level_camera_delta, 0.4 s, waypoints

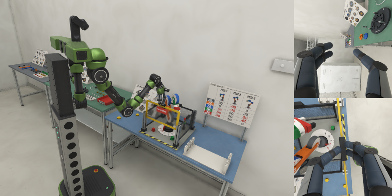R 178 680 1406, 18 96 -21, -60 -7 -80, 7, tips 0 -12 144, 12 12 146, -12 12 146. L -764 666 1905, -42 7 90, 3 100 -7, 49, tips 0 34 146, 12 -33 146, -12 -32 146. Base. Camera 1842, 3 41 91, 100 -6 0

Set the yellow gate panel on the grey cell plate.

R500579501500500500493t500527485i500474486m500472485 L500500500500500500499t500500500i500500500m500500500 B500500500
